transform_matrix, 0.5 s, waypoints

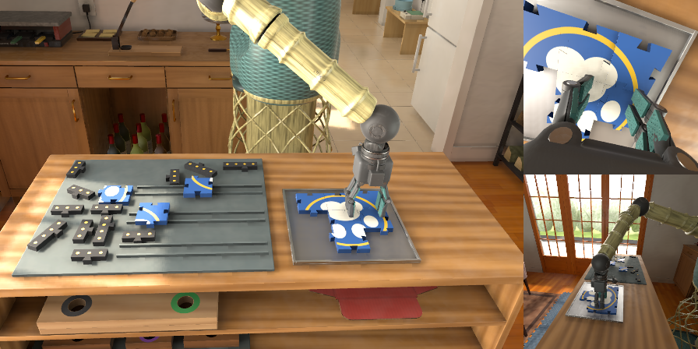R 729 204 40, 0 0 -100, -7 100 0, 65. Base. Camera 1680 -42 725, -85 -2 -53, -3 100 2
matrix: -0.997 -0.072 0.000 0.729 -0.072 0.997 0.001 0.204 0.000 0.001 -1.000 0.040; gripper: 0.065
base: 0.000 0.000 0.000

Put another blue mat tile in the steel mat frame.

matrix: -0.997 -0.080 0.001 0.712 -0.080 0.997 0.001 0.220 -0.001 0.001 -1.000 0.049
